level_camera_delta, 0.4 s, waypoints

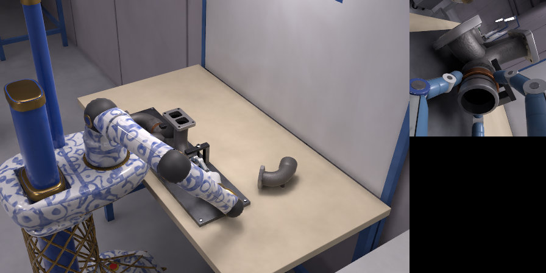R -18 1168 1438, -52 3 85, 72 -51 46, 53, tips 0 -33 146, 29 17 146, -31 18 146. Base. Camera 1231, 1 58 81, 100 -2 0

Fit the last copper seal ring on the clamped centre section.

R495500509500500500485t500523491i470484486m530482485
